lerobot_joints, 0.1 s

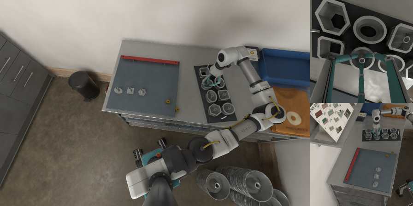R joints 87 92 -77 88 -90 95 28, 420 -584 40, -1 0 -100, -85 53 1, 25, tips 0 -18 199, 16 10 200, -17 10 199. Torso joints 276. Base. Camera 114 -33 914, 33 -13 -93, -38 -92 -1
{"j1.pos": 87.3, "j2.pos": 92.3, "j3.pos": -77.2, "j4.pos": 88.4, "j5.pos": -90.1, "j6.pos": 95.2, "j7.pos": 28.3, "grip.pos": 14, "thumb_x.pos": 0.0, "thumb_y.pos": -18.4, "thumb_z.pos": 199.3, "index_x.pos": 16.2, "index_y.pos": 9.5, "index_z.pos": 199.8, "middle_x.pos": -16.5, "middle_y.pos": 9.9, "middle_z.pos": 199.4, "t1.pos": 275.7, "forward.pos": 0.0, "left.pos": 0.0, "turn_left.pos": 0.0}

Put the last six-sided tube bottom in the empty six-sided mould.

{"j1.pos": 87.8, "j2.pos": 92.3, "j3.pos": -76.7, "j4.pos": 88.4, "j5.pos": -90.1, "j6.pos": 96.0, "j7.pos": 28.4, "grip.pos": 14, "thumb_x.pos": 0.0, "thumb_y.pos": -19.6, "thumb_z.pos": 199.3, "index_x.pos": 16.3, "index_y.pos": 9.6, "index_z.pos": 199.8, "middle_x.pos": -16.6, "middle_y.pos": 9.7, "middle_z.pos": 199.4, "t1.pos": 275.7, "forward.pos": 0.0, "left.pos": -0.1, "turn_left.pos": 0.0}
